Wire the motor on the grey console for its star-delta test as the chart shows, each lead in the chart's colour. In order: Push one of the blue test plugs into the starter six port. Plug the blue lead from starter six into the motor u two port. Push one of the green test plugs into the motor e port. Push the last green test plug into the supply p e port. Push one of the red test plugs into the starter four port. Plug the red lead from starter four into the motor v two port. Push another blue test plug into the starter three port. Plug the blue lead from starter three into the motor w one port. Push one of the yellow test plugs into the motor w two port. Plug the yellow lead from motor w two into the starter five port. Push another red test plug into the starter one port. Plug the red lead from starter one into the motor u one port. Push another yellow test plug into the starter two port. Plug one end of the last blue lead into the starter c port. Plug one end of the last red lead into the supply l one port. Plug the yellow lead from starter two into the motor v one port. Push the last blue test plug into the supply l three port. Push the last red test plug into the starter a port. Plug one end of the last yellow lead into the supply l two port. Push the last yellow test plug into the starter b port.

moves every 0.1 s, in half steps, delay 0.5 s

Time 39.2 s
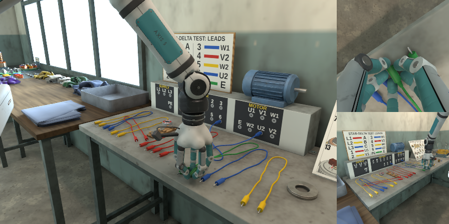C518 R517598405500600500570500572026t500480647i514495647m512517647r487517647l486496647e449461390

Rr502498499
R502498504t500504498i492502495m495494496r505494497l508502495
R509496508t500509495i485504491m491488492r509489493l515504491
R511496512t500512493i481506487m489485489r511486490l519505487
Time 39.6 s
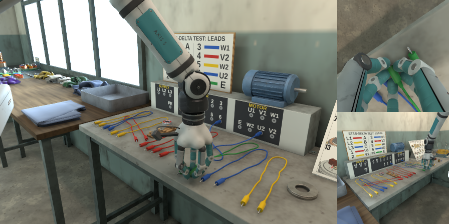C518 R517598405500600500570500572025t500480646i513496647m512516647r488517646l488496647e449461390

R509496511t500510494i481505488m489488491l519505488
R507496507t500505497m491490492
Rt500503499m490490492r509490492
Rl518506488
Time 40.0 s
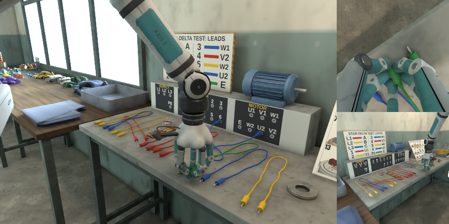C518 R517598405500600500570500572022t500482646i513496646m511515646r488515646l488497646e449461390

R498498499i482506488
hold
Rt500510493i473509479m485482484r515483484l527510478
Rt500513491i469510474m482478479r518479480l531511473
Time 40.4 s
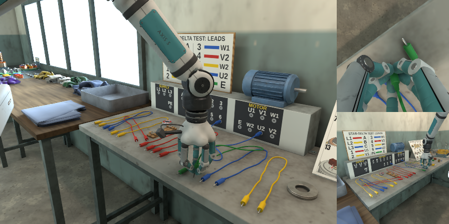C518 R519598408500600500570500572010t500490641i511496645m509510644r491510643l489496645e449462391

R500486500t500513491i469511473r518479479l532511472
R502466501r518479479
R502454504m482479478
R502454504
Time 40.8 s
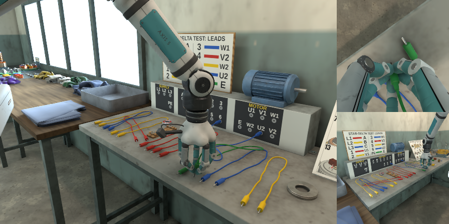C518 R519598408500600500570500572009t500490642i511496645m509510643r491510643l489496646e449462391

R503466502
hold
R498496499
R498498499
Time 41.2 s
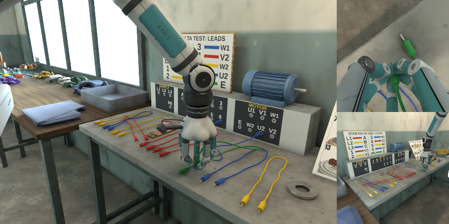C518 R520593408500600500570500572008t500491641i510497645m509509643r491510643l490497645e448460391

hold
R502484504506506499500
R510460514511516498500
R516440526521534497500
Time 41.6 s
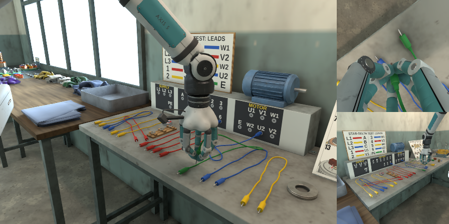C518 R520588409500600500570500572008t500491641i510497645m509509643r491510643l490497645e446457391

R524432536536556500500
R531436543545572504500t500511492i469511472m481479478l531512472
R534452550551576511500
R534470553554576517500
R534486553555576523500
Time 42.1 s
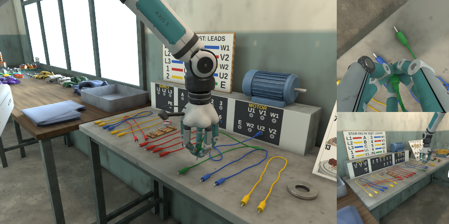C518 R522584410501600504574497567008t500491641i510497645m509509643r491510643l490497645e445456390

R533498551554576527500
R531506550555574530500
R529512549554572535500
R528516551554570537500
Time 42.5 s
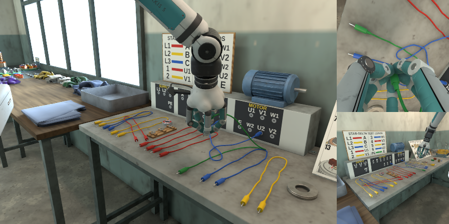C518 R528571421507594533597486521008t500491641i510497645m509509643r491510643l490497645e442452386

R530518552553570539500
R529520554552568541500
R529524556554566542500
R531528558556566543500
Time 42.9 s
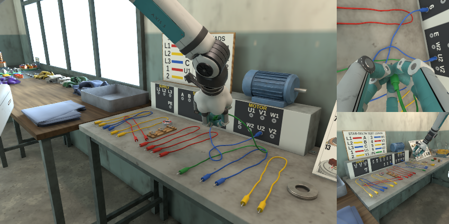C518 R536569434517577561593509463008t500491641i510497645m509509643r491510643l490497645e447457384

R535534563556566543500
R539542568557566544500
R542556570556560538500
R545568569549550531500t500510493i469512472m480480478r519480479l531513472
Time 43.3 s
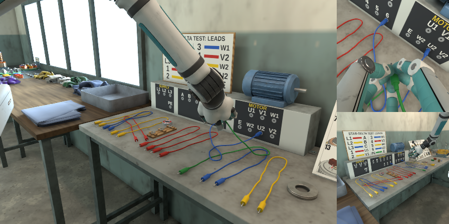C518 R543572446533557575555553436008t500491641i510497645m509509643r491510643l490497645e452464387

R538566558534534521500
R527554542516516509500
R516532523m480479478
R504514508
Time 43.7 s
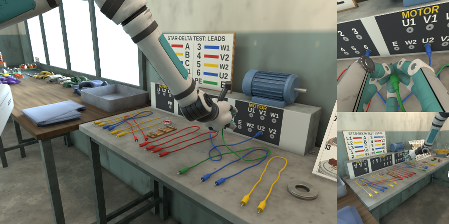C518 R552579460554540574501588452008t500491641i510497645m509509643r491510643l490497645e456475396

hold
hold
Rt500510494
R500500500
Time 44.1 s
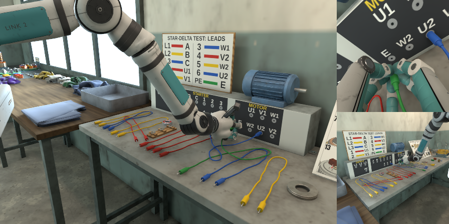C518 R561592472567531568477595479008t500491641i510497645m509510643r491510643l490497645e459493406

R504500505
R505500506l532512471
R505498506r520479478
R505496506
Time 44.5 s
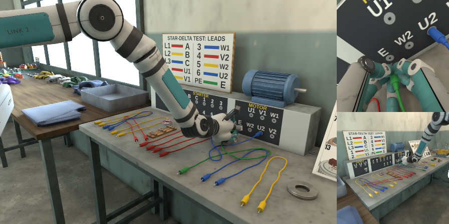C518 R562594474567531567477595479008t500491641i510497645m509510643r491510643l490497645e459496407

R505496506
R504498505
R507498505
R507498505
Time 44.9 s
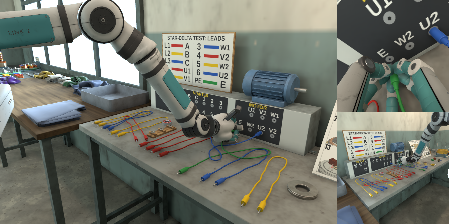C518 R563594475567531567477595479008t500491641i510497645m509510643r491510643l490497645e459497407

R505498506
R507498507m479479477
R509498508
R509498508t500509494l531512472
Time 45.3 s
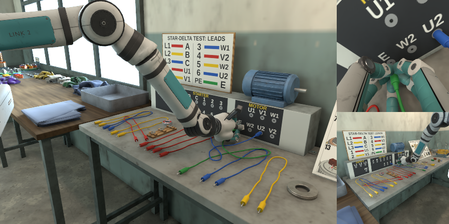C518 R565594476567531567477595479008t500491641i510497645m509510643r491510643l490497645e459498408

R510498507
R510498510
R512498511
R514498515
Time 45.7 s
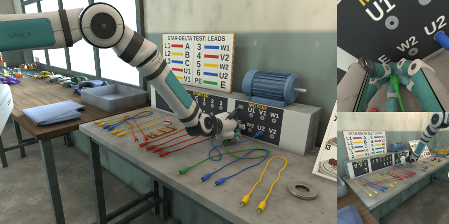C518 R566594478567531567477595479008t500491641i510497645m509510643r491510643l490497645e459500408

R516498516t500512491i470509475m483478479r517478480l531509474
R500498500
hold
hold
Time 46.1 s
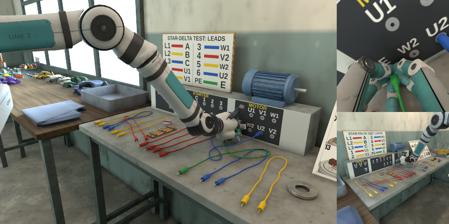C518 R567594478567531567477595479008t500491641i510497645m509510643r491510643l490498645e460501408

R502498501
hold
hold
R501498498t500511492i473509479m484482483r515482483l527510478
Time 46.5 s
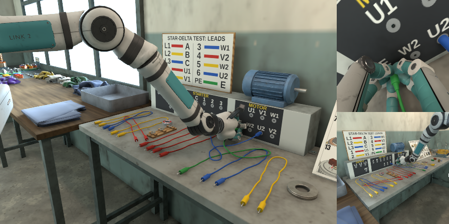C518 R567594479567531567477595479008t500491641i510497645m509509643r491510643l490497645e459502409

R498498496t500505497i488504492m493492494r507492494l512504492
Rt500499500i499500500m500499500r500499500l501500500
R495498494i501500500m501500500r500501500l499500500
R482494483m500500499
R468488469498498499500t500500499i500500499m500501499r500500499l500500499
R450470449492492497500t500498500i501500499m500502499r499501499l499500499
R439450437481484492500t500496501i503499499m501503500r498503500l497499499
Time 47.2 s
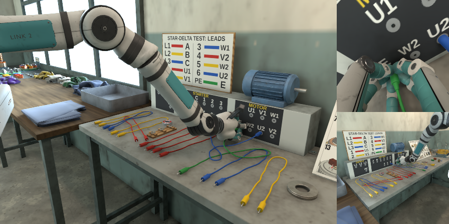C518 R567594479567531567477595479009t500491641i511496645m509510644r491510643l489497645e460501409

R441428433464464478500t500493504i507498501m502504502r498504502l492497501
R446418437450446466500t500493504i507498501m502504502r498504502
R454424440444436457500t500494503i506498501m501504502r499504502
R458434445442432453500t500495502m501503502r499503502l497499501
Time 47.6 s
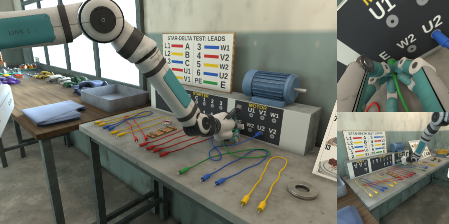C518 R562593474566532568478595477012t500489641i512496645m511511643r490511643l488496645e459497407

R458448445441430455500
R458460445441430455500i501500501
R458474445443430456500
R458482445443428459500
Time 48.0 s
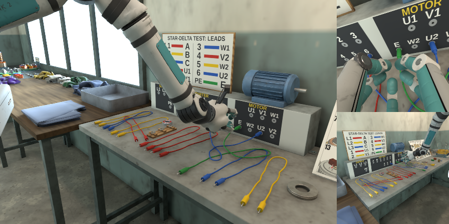C518 R549578460552541575507585448022t500482645i519494646m512515645r488515645l481494646e455475397

R458490445442426460500
R458494445443424463500
R457502446442422468500
R457510446443422470500
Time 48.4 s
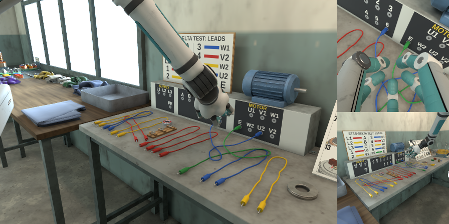C518 R539568449531560574563546437028t500478646i521493646m513518647r487518647l479493647e449461389

R457520446444420476500
R455528445445418482500
R455542445446420487500
R457550449451426493500
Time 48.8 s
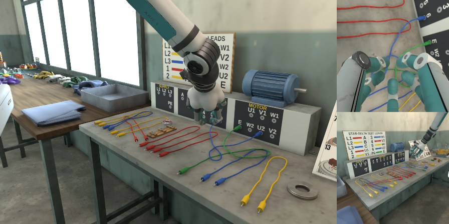C518 R529568436514581556596502473028t500478646i521493647m513518647r487518647l479493647e443453386

R464548456461444500500
R474538468474462502500
R485522480487480501500
hold
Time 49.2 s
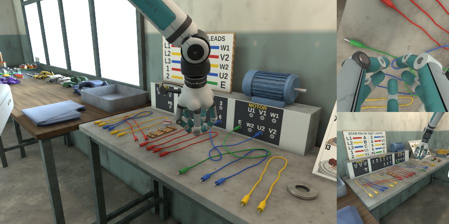C518 R519574424505597524592487536028t500478646i521493647m513518647r487518647l479493647e439450389

hold
hold
R495518497
R493540493499500502500
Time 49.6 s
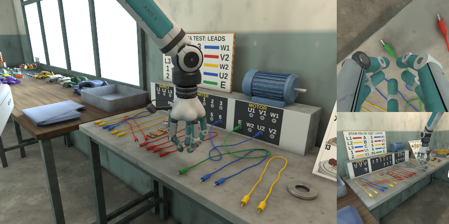C518 R512583415500600501572499569028t500478646i521493647m513518647r487518647l479493647e440451393

R491554492
R493554493
R495544494
R496530495
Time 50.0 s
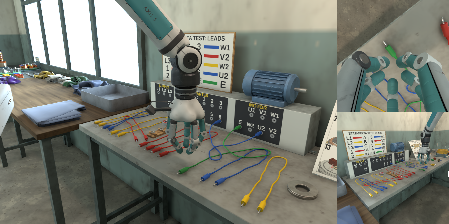C518 R512584415501600500572499570028t500478646i521493647m513518647r487518647l479493647e440452393

R498522499
R498520499
R498512499
hold
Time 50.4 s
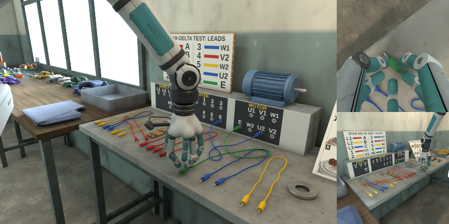C518 R510596413499600500572501570028t500478646i521493647m513518647r487518647l479493647e445457394

Rt500499501
hold
Rt500500501i498500500m499499500r501499500l502501500
R498494499t500504500i495501500m497496500r503496500l505502500
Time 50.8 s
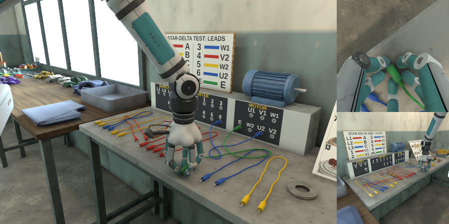C518 R510601413500600500572501570028t500478646i521493647m513518647r487518647l479493647e447460394

R498488499t500504500
R498484499t500505500i495502500m498498500r502498500l505502500
R499484497t500499500i494502500m500500499r500500499l505502500
R499488497i494502500l505502500
Ri494502499l506502499
Rl506502500
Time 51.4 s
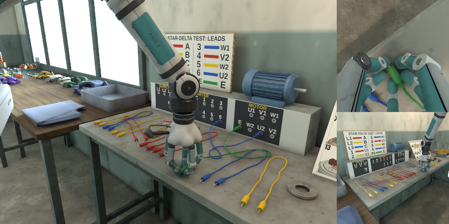C518 R510600413500600500572501570025t500480647i519494647m512516647r488516647l482494647e447460394

Rt500503498i496501497m497497498r503497498l504501497
Rt500503499
Rl503500497
hold
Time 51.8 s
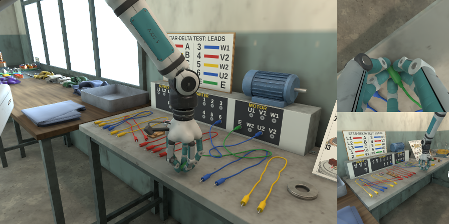C518 R510598413500600500572500570025t500480647i513496648m513516647r487516647l487496647e446459394

Rr502498499
R500498500t500502499i494502497m497497498r503497498l505501497
R504498505t500507497i488503494m493492495r507492495l511503494
R510496510t500511494i482505489m489487491r511487491l518505489
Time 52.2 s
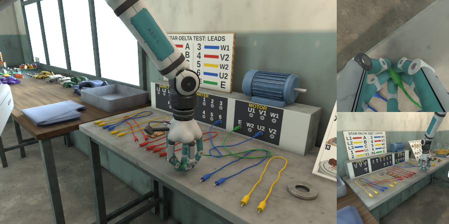C518 R510598413500600500572500570022t500482646i513496647m512515646r488515646l487497647e446459394

R512496511t500512493i480506487m488486490r512486490l519505487
R510496510
R505496506t500505497i482506488l518505488
hold
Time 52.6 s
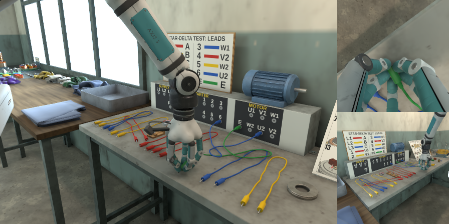C518 R511598413500600500572500570021t500482646i512496646m512515646r488515646l488497646e446459394

hold
hold
Rt500511493i473508479m485482484r515483484l525508480
R498496499t500515490i468510473m481478479r518478479l531510474
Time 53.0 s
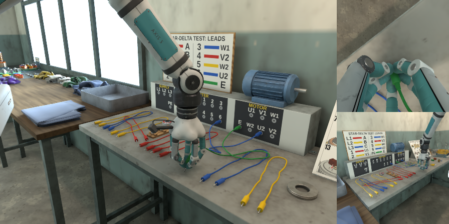C518 R513597416500600500572500570011t500489642i511497646m510510644r490511644l490497645e447460395

R500478500t500515489i468510472m481478478r519478478l531510473
R503460502t500514490i469511472
R505452503i469512472
R502458504m480480479l531508474
R502472501
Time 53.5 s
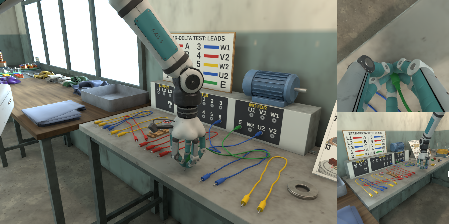C518 R513597416500600500572500570009t500490642i510496646m510509644r490510643l490497645e447460395

hold
hold
hold
R496478517497494498500
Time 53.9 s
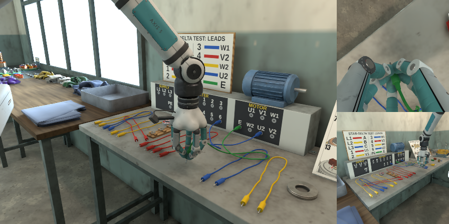C518 R514589416500600500572500570008t500491641i509496645m510509643r491510643l490498645e444457395

R491456538493484493500
R487436561486466485500i469512472m479480478l532508473
R481428581480448479500
R477434598473434476500
R473450607465424473500
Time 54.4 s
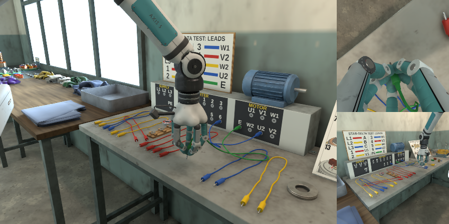C518 R514587417500600500572500570008t500491641i510496645m510509643r491510643l490497645e443455395

R471472609462418474500
R470490608460418473500
R470506603460418473500t500513491m478481478r518478479
R472512602460418473500
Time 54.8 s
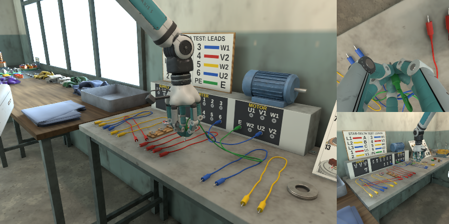C518 R512575429511599491552502585008t500491641i510496645m510509643r491510643l490497645e434448401

R472514597460418473500
R471514599462418471500
R472516602464416471500
R472516605467416470500
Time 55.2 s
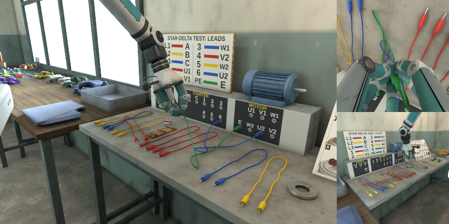C518 R507568453540589479497524597008t500491641i510496645m510509643r491510643l490497645e423447414

R470516608470418470500
R470516611472418471500
R474518613474422470500
R478522613480428472500
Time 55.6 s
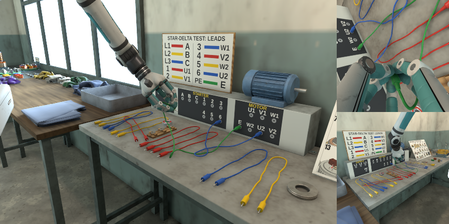C518 R501571476568573488452556568008t500491641i510496645m510509643r490510643l490497645e417452426

R484534612485438475500
R491544608490446476500
R502554600493456478500i469513472m477481478r519479479l532507473
R509558586497466483500
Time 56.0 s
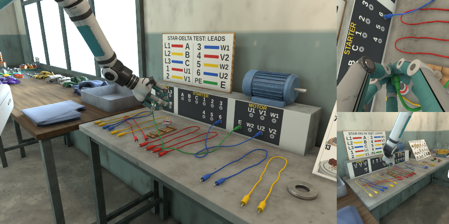C518 R495575502580557520440579515008t500491641i510496645m510509643r490510643l490497645e414458435

R512550564500480490500
R512536542
R508516520
hold
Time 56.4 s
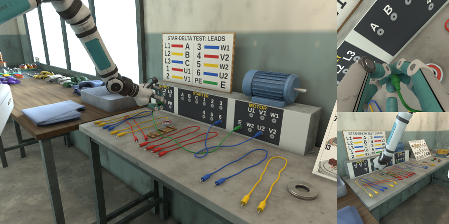C518 R491582528573546550459589478008t500491641i510496645m510509643r490510643l490497645e416471443

R502496497
hold
hold
hold
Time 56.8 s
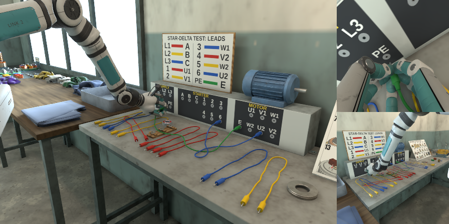C518 R492594544568541561471591470008t500491641i510497645m510509643r490510643l490497645e419488449

hold
R502496497
hold
hold
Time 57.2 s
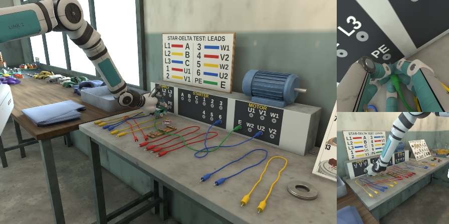C518 R492594545568541561471591471008t500491641i510497645m510509643r490510643l490497645e419489450

hold
R500496500t500512491i469513471m476482478
R501494503
R501492506
R503494507
R505496506
R507496505
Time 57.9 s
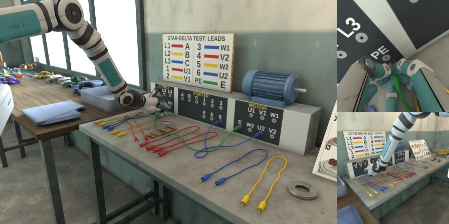C518 R493594545568541561471591471008t500491641i510497645m510509643r490510643l490497645e419489450

R507496505
R507498505
R507498505
R507496505
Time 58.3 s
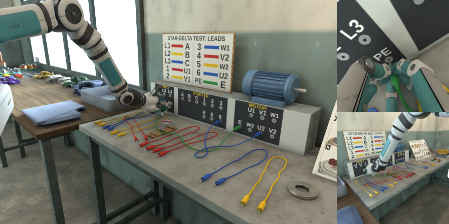C518 R493594547568541561471591471008t500492641i510497645m509510643r490510643l490497645e419490450

R508496506
R510496507t500511492r521479478
R508496506
R510496507
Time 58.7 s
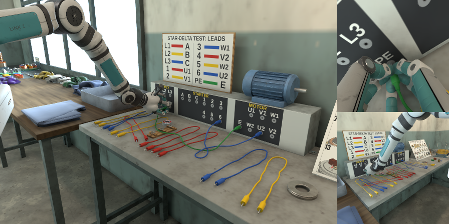C518 R495594548568541561471591471008t500492641i509497645m509510643r490510643l490497645e420491450

R513496509
R513496509
R512496511t500513491i469510473m482478478r519478478l531509474
R515496513
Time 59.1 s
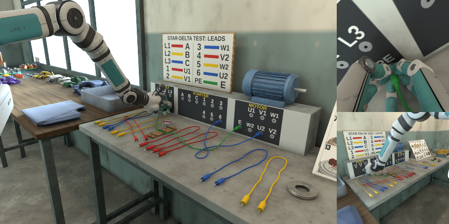C518 R496594550568541561471591471008t500492641i509497645m509510643r490510643l490497645e420493450

R519496515
R520496516
R503500499500500500500
hold
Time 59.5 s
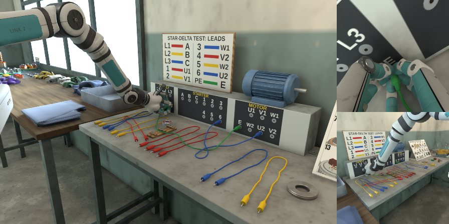C518 R497594550567542561471591470008t500492641i509497645m509510643r490510643l490497645e421494450

hold
R504498501
hold
hold
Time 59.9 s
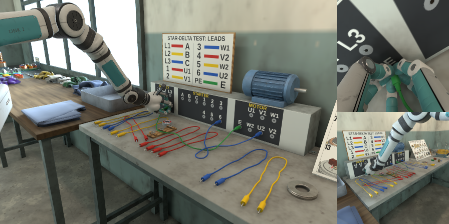C518 R497593551567542561470591470008t500493640i510498645m510510643r490510643l490498644e421495450

R501496498t500509494i476508482m485483485r515483485l525507482
R498496496t500503498i491503495m495494496r505494496l509503495
Rt500499500i500501500m500500501r500499500l500500499
R496496495i500500499m500501500r500500499l500500499
R484494481t500500499i500500499r500500499l500500499
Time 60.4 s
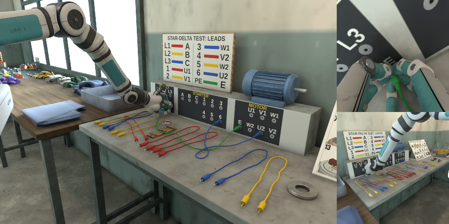C518 R497594550567542561471591470008t500492641i509497645m510509643r490510643l490498645e421494450

R466488465502502501500t500500499i500500499m500500499r500500499l500500499
R451466444504508505500t500497500i502500500m501502499r499502500l498500500
R445446428505516513500t500495502i505499500m502504500r498503500l495498500
R457426415513534523500t500493504i508498501m501505502r499504502l492497501
